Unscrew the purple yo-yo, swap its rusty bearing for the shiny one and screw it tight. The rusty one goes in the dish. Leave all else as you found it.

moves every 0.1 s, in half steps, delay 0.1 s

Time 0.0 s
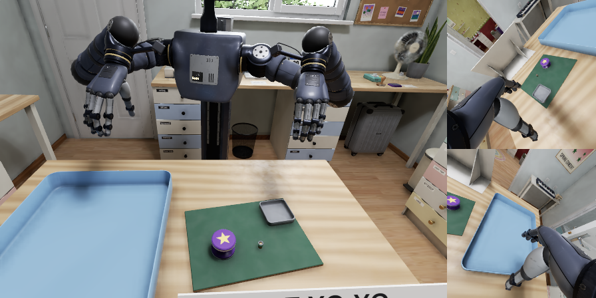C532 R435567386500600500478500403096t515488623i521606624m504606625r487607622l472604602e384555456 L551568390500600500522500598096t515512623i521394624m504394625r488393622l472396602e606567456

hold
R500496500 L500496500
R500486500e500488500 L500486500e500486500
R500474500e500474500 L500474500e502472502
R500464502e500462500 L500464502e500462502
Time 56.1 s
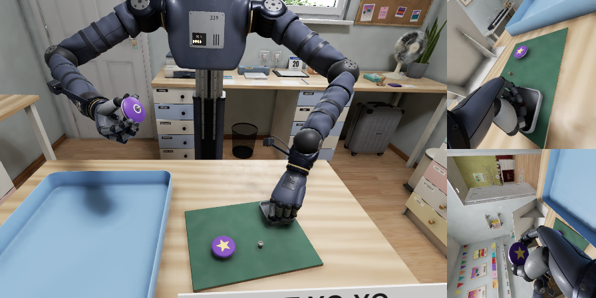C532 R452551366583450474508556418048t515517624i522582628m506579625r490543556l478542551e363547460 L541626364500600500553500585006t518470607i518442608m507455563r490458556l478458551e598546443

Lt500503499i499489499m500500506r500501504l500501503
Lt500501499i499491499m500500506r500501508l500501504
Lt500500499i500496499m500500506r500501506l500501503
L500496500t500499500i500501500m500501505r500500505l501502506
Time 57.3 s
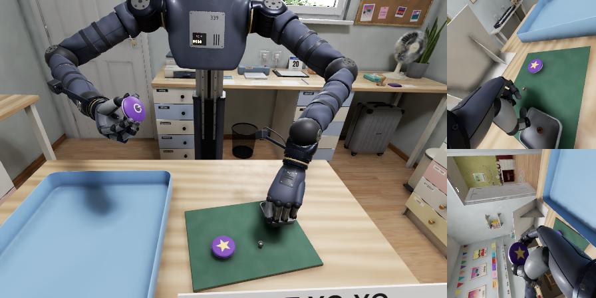C532 R452551366583450474508556418048t515517624i522582628m506579625r490543556l478542551e363547460 L533614350499600500546500589011t518472606i517434607m507457574r490460566l479461559e592544436

L466502439500488500500
L479502461498492499500
L491500479
hold
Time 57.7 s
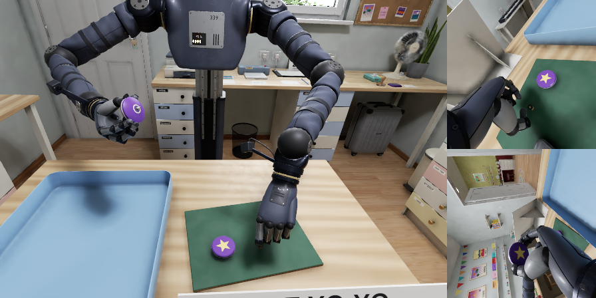C532 R452551366583450474508556418048t515517624i522582628m506579625r490543556l478542551e363547460 L526614338499600500539500592012t518472607i517434607m507457574r490460566l478461560e578545426

L500500500
hold
hold
L499514502
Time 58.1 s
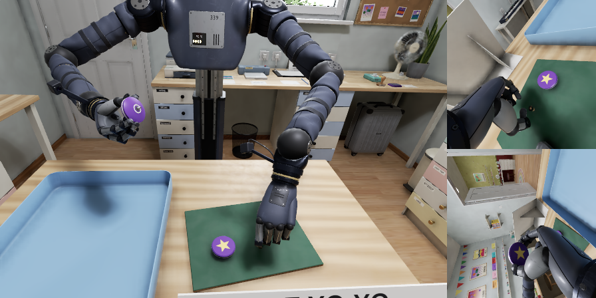C532 R452551366583450474508556418048t515517624i522582628m506579625r490543556l478542551e363547460 L526614338500600500539500592012t518472607i517434607m507457574r490460566l478461560e577545425

L499526502
L499530502
L500528500
L500524500
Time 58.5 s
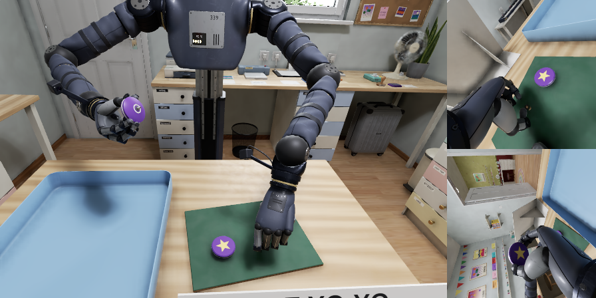C532 R452551366583450474508556418048t515517624i522582628m506579625r490543556l478542551e363547460 L526619338500600500539500592012t518472607i517434607m507457574r490460566l478461560e575547426

L500518500
L500514500
L502514501
hold
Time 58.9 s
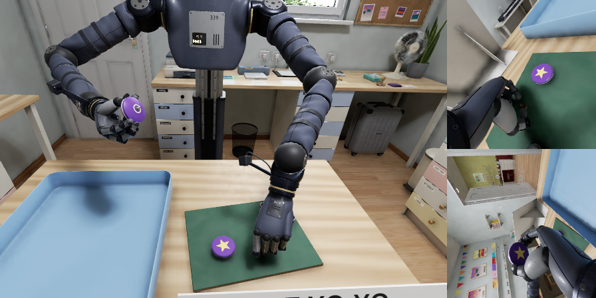C532 R452551366583450474508556418048t515517624i522582628m506579625r490543556l478542551e363547460 L526624338500600500539500592012t518472607i517434607m507457574r490460566l478461560e573549426

L500502500
Rt502533490m500474490 L500500500
hold
Lt500496500i501504501
Lt500495500
Li501505500
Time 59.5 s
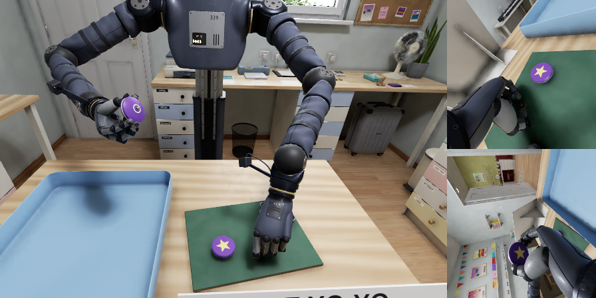C532 R452551366583450474508556418048t515518624i522582628m507580625r490543556l478542551e363547460 L526624338500600500539500592009t518471607i518436608m507457574r490460566l478461560e573549426

Lt500497500i500506500
Lt500501500i500505500
Lt500504500i500505500
Li501506500
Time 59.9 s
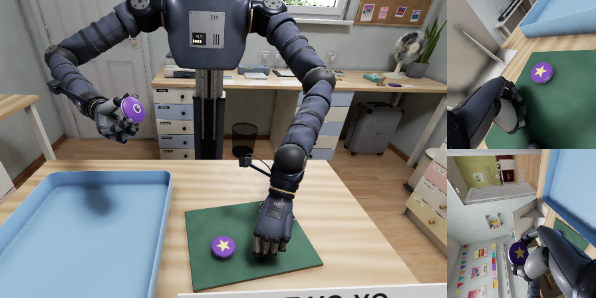C532 R452551366583450474508556418048t515518624i522582628m507580625r490543556l478542551e363547460 L526624338500600500539500592003t518468607i518442608m507457574r490460566l478461560e573549426

hold
Lt500499499i500501499
Lt500496499i500502498m500500499r500500499l500500499
Lt501493498i501504497m500500497r500500497l501500497
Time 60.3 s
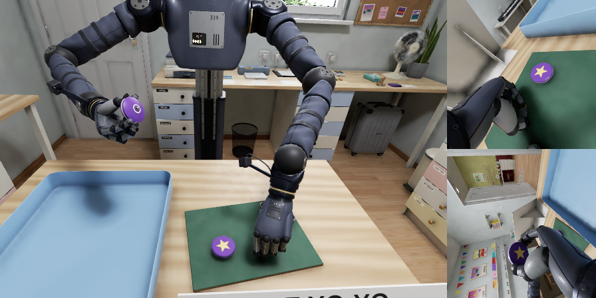C532 R452551366583450474508556418048t515518624i522582628m507580625r490543556l478542551e363547460 L526624338500600500539500592005t518471607i519446609m507457574r490460566l478461560e573549426

Lt500494498i501505497
L500498500m500500497r500500497
L500492500t500495498i501507497m500500497r500500497l501500498
L500480500t500495497i501506498m500500497l501500498
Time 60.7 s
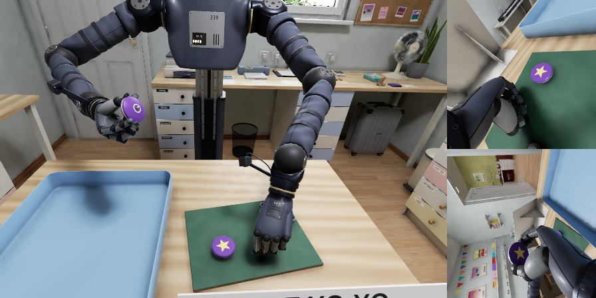C532 R452551366583450474508556417048t515518624i522582628m507580625r490543556l478542551e363547460 L526624338500600500539500592000t518467606i519447607m507457571r490460563l479461557e573549426

L500458500m500500497r500500497l500500498
L496438500501500503500m500500497r500500497l500500498
L477424508504502512500e525468497
L458418518506504522500t500494495i501504498m500500497r500499497l500499498
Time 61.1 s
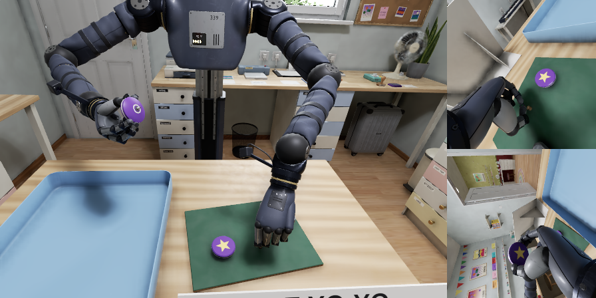C532 R452551366583450474508556418048t515518624i522582628m507580625r490543556l478542551e363547460 L526615338499600500539501592000t518467608i519448607m507456567r490460560l479461554e577546426

L444414523508504529500
L436416524508504533500
L434418525509504536500m500499498r499499499l500499499
L434420525509506536500
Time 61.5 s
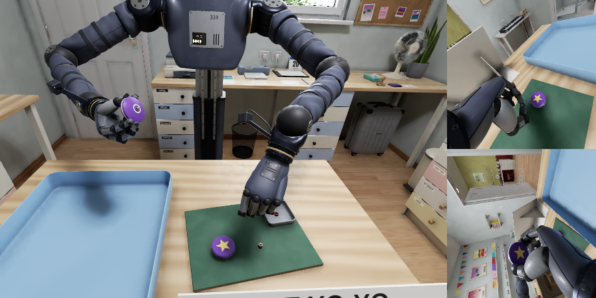C532 R452551366583450474508556418048t515518624i522582628m507580625r490543556l478542551e363547460 L513597343478598505541505591000t518467607i520447607m507456565r490459557l479460552e581541426

L432420524509506536500
L432420524509504536500i500504499r500498499l500499499e498496495
L431420526509504536500e495498496
L434418525509506536500e489504496
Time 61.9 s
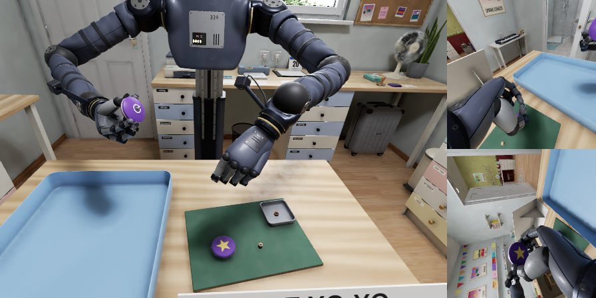C532 R452551366583450474508556418048t515518624i522582628m507580625r490543556l478542551e363547460 L497579348453588512543510590000t518467607i519447607m507455563r490458556l478459551e581541426

L434422525509506536500e484508496
L432422524509504536500e483510495
L431422526509504536500e477512493
L431424526507504535500e475512492
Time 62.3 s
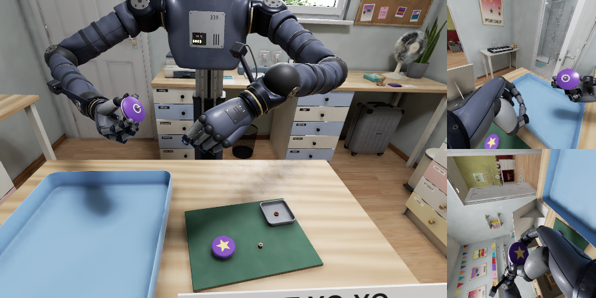C532 R452551366583450474508556418048t515518624i522582628m507580625r490543556l478542551e363547460 L481560354432571520542516589000t518467607i519447607m507455563r490457556l478458551e578542425

L432436524506504533500
L435456523505504526500
L447484520503502514500
L463506511
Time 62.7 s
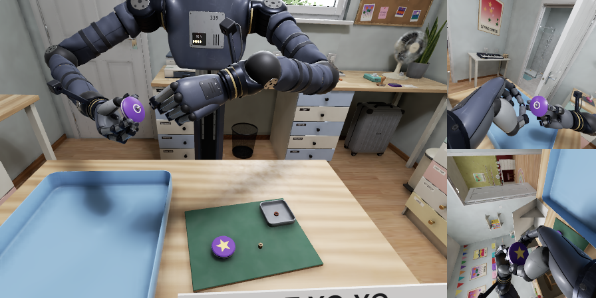C532 R452551366583450474508556418048t515518624i522582628m507580625r490543556l478542551e363547460 L466545360418552525541521589000t518467607i519447607m507455563r490457556l478458551e572545423

L483510506501500503500
hold
hold
hold
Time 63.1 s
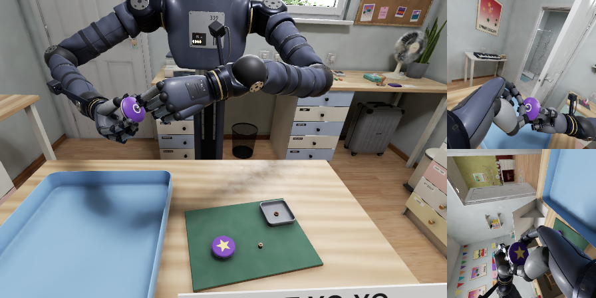C532 R452551366583450474508556418048t515518624i522582628m507580625r490543556l478542551e363547460 L461546362417549526541521589000t518467607i519447607m507455563r490457556l478458551e569547422

hold
hold
L488508502
L479514504
L479514504
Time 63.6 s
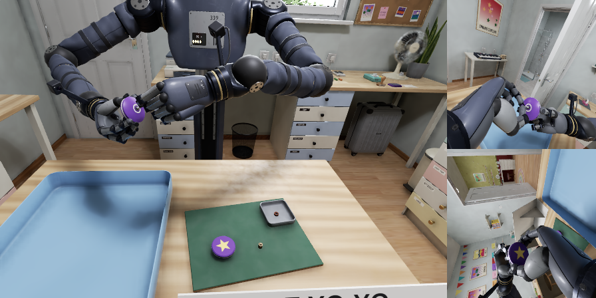C532 R452551366583450474508556418048t515518624i522582628m507580625r490543556l478542551e363547460 L460547362417549526541521589000t518467607i519447607m507455563r490457556l478458551e568547422

L481510505
L485508505
L490506504
L492504503
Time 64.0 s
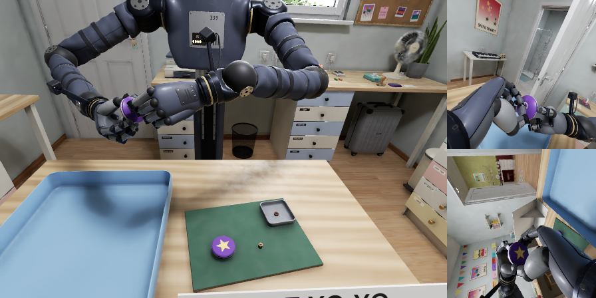C532 R452551366583450474508556418048t515518624i522582628m507580625r490543556l478542551e363547460 L456550363417549526541521589000t518467607i519447607m507455563r490457556l478458551e566548422

L492502503
hold
hold
hold
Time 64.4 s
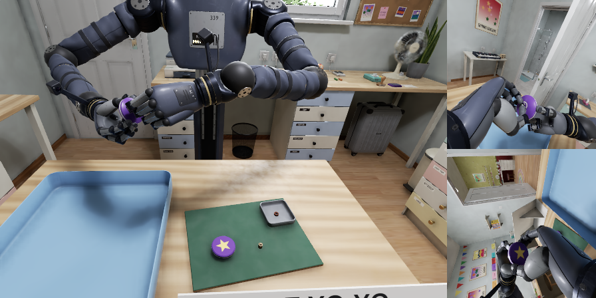C532 R451552366583451474508556418048t516518624i522582628m507580624r490543556l478542551e362547460 L455550363417549526540521589000t518466607i519447607m507455563r490457556l478458551e565548422

Lt500497498i500502500
Lt501500500i500501500
Lt500502500i500499500
Lt500504501i500497500
Lt500504500i499495500
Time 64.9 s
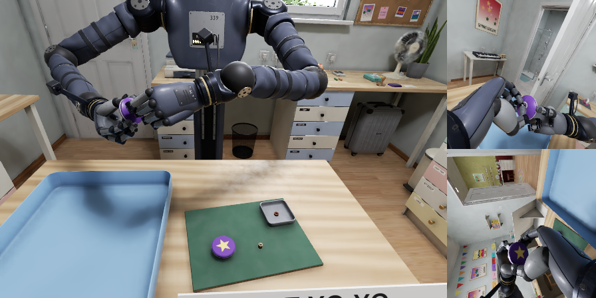C532 R451552366583451474508556418048t516518624i522582628m507580624r490543556l478542551e362547460 L455550363417549526540521589002t518467607i519446607m507455563r490457556l478458551e565548422

Lt499508500i498489500m500501503r500501502l500501501
Lt499509500i498488500m500500506r500503503l501503503
Lt499509500i499492500m500502507r500501505l500501504
Lt500503499m499500506r500501503l501501503
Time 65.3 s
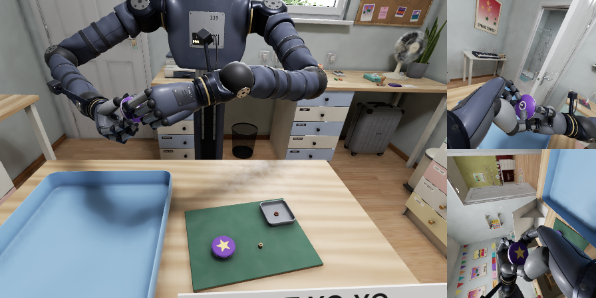C532 R452551366583450474508556418048t516518624i522582628m507580624r490543556l478542551e363547460 L454550363417549526541521589018t517478607i517433607m507456568r490459559l478460553e565548422

Lt500497499m499500505r500499505l501501506
Lt500495499r500501505
Lt500496500m500500503r500501505
hold
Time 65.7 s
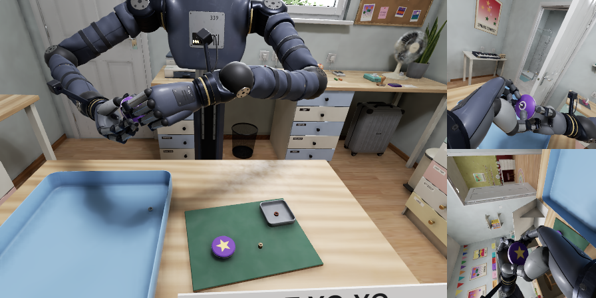C532 R452551366583450474508556418048t516518624i522582628m507580624r490543556l478542551e363547460 L454550363417549526541521589015t517475606i517433607m506457573r490459564l479461559e565548422

hold
L507494499t500499500
L522488494
L532482489
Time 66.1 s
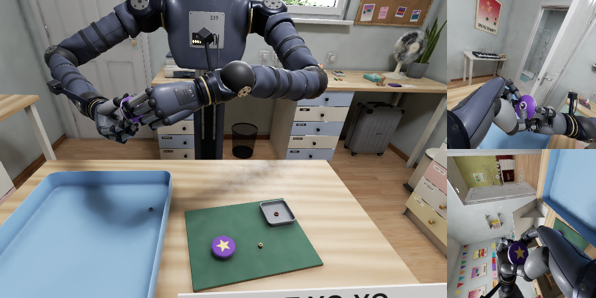C532 R452551366583450474508556418048t516518624i522582628m507580624r490543556l478542551e363547460 L455549363417549526541521589014t517473606i517433607m506457574r490460566l479461559e565548422

L539478488
L539478490e523484501
L529482492
L517488494
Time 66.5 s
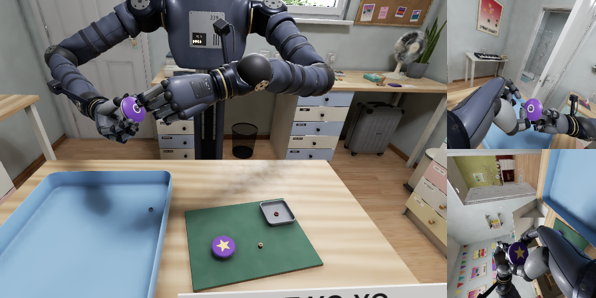C532 R452551366583450474508556418048t516518624i522582628m507580624r490543556l478542551e363547460 L464545360417549526540521589013t517473606i517433607m506457574r490460566l479461559e570546422

L508494497
hold
hold
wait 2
R491494501 L499514504496500488500t500499500i500501500
